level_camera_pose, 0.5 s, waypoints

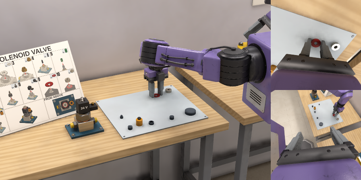R 421 609 1548, -74 67 -5, -18 -14 97, 94. L 75 924 1749, 0 100 0, 87 0 49, 33. Base. Camera 1782, -1 46 89, 100 2 0
R605652637426567495482486597094 L519731687500600500587500549033 B500500500

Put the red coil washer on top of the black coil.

L509720679500600500586500552031
